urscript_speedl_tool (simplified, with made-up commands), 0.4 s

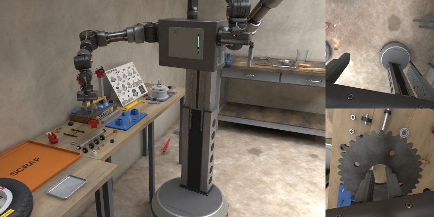R -425 608 1574, 0 100 -1, -100 0 -8, 22. L 293 244 1194, 0 100 0, -87 0 50, 110. Base. Camera 785, 0 35 94, 100 0 0

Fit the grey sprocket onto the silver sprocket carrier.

right: speedl(in_tool([0.026, -0.032, -0.018, 0.02, 0.00, -0.17]), a=5)
right: rq_move(181)
left: speedl(in_tool([0.000, 0.000, 0.000, 0.00, 0.00, 0.00]), a=5)
left: rq_move(0)
set_base([0.000, 0.000, 0.000])
